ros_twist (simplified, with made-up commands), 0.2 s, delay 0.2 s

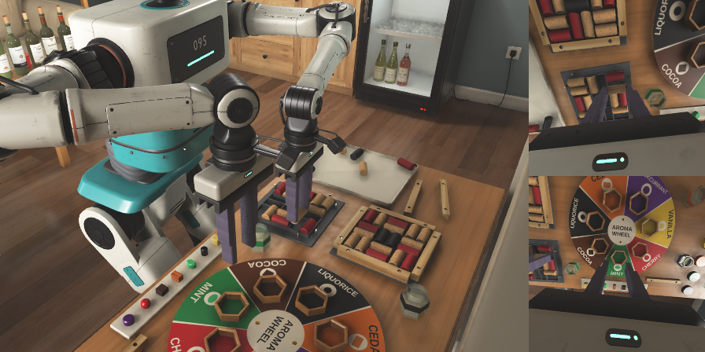R 400 -300 167, 0 0 -100, -17 -99 0, 40. L 396 -32 56, 0 0 -100, -8 -100 0, 44. Base. Camera 688 -773 668, -38 75 -55, 89 45 -1

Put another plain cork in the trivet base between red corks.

right_twist: {linear: {x: 0.000, y: 0.000, z: 0.000}, angular: {x: 0.00, y: 0.00, z: 0.00}}
right_gripper: {position: 0.040}
left_twist: {linear: {x: 0.000, y: 0.003, z: -0.051}, angular: {x: 0.00, y: 0.00, z: 0.00}}
left_gripper: {position: 0.037}
cmd_vel: {linear: {x: 0.000, y: 0.000}, angular: {z: 0.00}}
